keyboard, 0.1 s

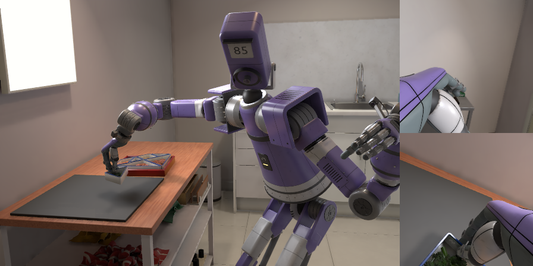R -356 443 1517, 5 100 -4, -83 6 55, 0, tips 17 40 124, 22 55 126, 5 52 125, -12 49 121. L 339 227 884, -83 54 -14, 11 41 91, 96, tips 15 12 123, 21 -106 124, 4 -106 125, -13 -107 122. Base. Camera 550, -1 20 98, 100 3 0

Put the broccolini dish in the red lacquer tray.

R> w3
